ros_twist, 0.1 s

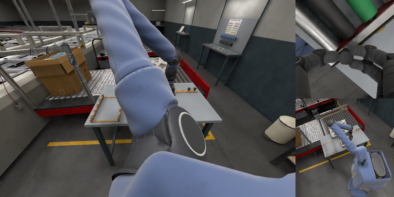R 120 -774 107, 1 0 -100, -47 -88 -1, 17, tips 0 -22 157, 15 18 159, -15 19 159. Base. Head -74 37. Camera 77 -92 653, 22 -77 -60, -96 -28 0

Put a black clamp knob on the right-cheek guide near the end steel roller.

twist: {linear: {x: 0.001, y: 0.004, z: -0.019}, angular: {x: 0.01, y: 0.00, z: 0.36}}
gripper: {position: 0.003}
thumb: {thumb_x: 0.000, thumb_y: 0.000, thumb_z: 0.000}
index: {index_x: 0.000, index_y: 0.000, index_z: 0.000}
middle: {middle_x: 0.000, middle_y: 0.000, middle_z: 0.000}
cmd_vel: {linear: {x: 0.000, y: 0.000}, angular: {z: 0.00}}
head: {pan: 0.00, tilt: 0.00}
